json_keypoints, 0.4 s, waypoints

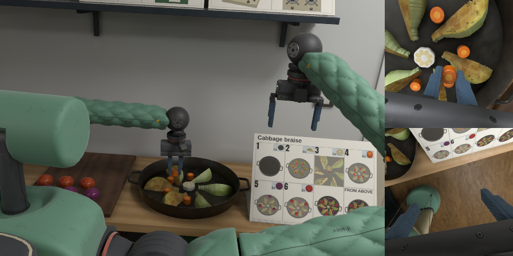R 529 -547 380, 0 0 -100, 0 -100 0, 110. L 732 -194 86, -1 0 -100, -17 98 0, 25. Camera -409 -330 705, 93 6 -36, 9 -99 5
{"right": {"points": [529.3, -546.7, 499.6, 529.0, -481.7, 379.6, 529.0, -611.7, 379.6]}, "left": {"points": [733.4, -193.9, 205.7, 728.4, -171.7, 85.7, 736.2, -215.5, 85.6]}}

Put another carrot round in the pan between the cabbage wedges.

{"right": {"points": [529.4, -546.9, 499.5, 529.0, -481.8, 379.6, 529.1, -611.8, 379.4]}, "left": {"points": [780.7, -305.3, 192.1, 779.5, -287.4, 72.2, 781.3, -322.1, 72.1]}}
